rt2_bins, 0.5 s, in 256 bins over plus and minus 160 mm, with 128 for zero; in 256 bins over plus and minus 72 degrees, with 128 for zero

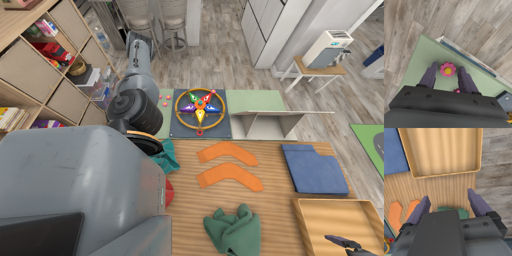R 628 -158 222, 14 2 -99, -2 -100 -2, 94. L -106 808 15, -1 0 -100, 96 28 0, 50. Base. Head 86 63. Camera 165 63 781, 3 45 -89, 100 -7 0

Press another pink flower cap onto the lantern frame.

0 128 128 128 128 128 128 0 128 128 129 128 128 128 185 128 128 128 128 128
